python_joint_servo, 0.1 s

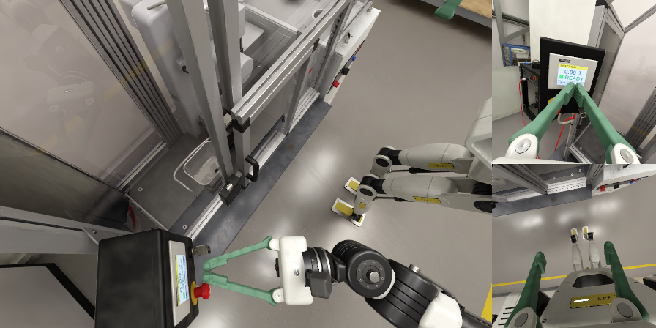R joints 170 -5 -89 90 -84 55 -171, 356 59 1333, -3 0 -100, 0 -100 0, 124. L joints -46 55 67 122 12 -37 74, 438 819 1243, 78 63 1, 63 -78 1, 0. Torso joints 473. Camera 401 762 1661, 23 -29 -93, -80 -60 -1
right.servo_j([2.964, -0.082, -1.555, 1.573, -1.463, 0.963, -2.992])
right.gripper.move(0.124)
left.servo_j([-0.802, 0.963, 1.169, 2.129, 0.205, -0.640, 1.290])
left.gripper.move(0.000)
torso.move(0.473)

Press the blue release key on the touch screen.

right.servo_j([2.964, -0.083, -1.556, 1.572, -1.463, 0.963, -2.993])
left.servo_j([-0.792, 0.988, 1.160, 2.095, 0.204, -0.632, 1.296])
